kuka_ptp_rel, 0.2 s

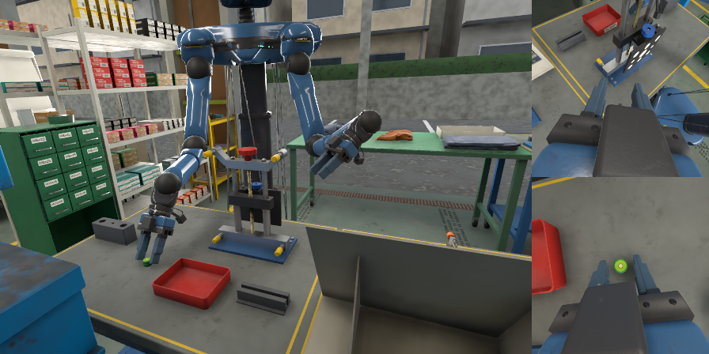R joints 0 27 61 -14 -56 24, 716 -256 762, 54 -19 -82, -34 -94 0, 44. L joints 26 21 99 57 -111 -70, 557 254 961, 30 -73 -62, -93 -36 -3, 44. Torso joints 633. Base. Camera 1414 147 1231, -95 -6 -31, -5 100 -4

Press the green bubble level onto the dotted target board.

R: PTP_REL {A1 0.00, A2 -0.05, A3 0.06, A4 0.01, A5 -0.01, A6 -0.01}
R: GRIP(3.9)
